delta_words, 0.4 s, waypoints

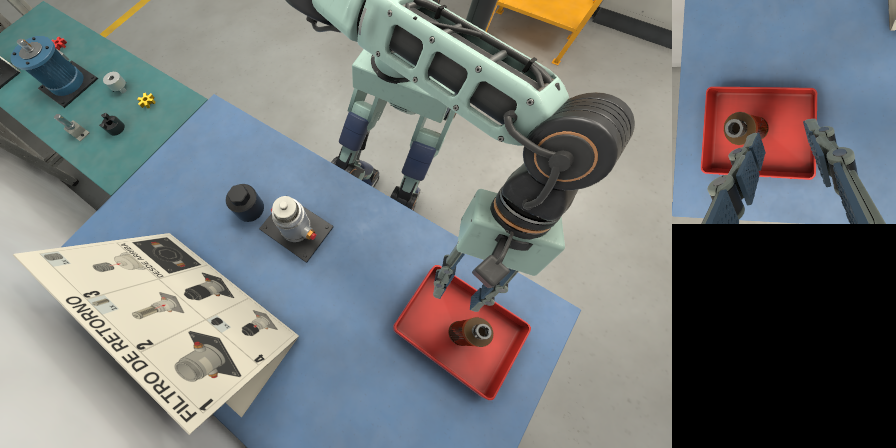R 156 509 71, -13 94 -33, -93 0 36, 46. Camera 721, -7 93 35, 100 8 0

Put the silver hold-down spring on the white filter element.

R right 56 down 16 near 36 tipnear 1 ccw 6
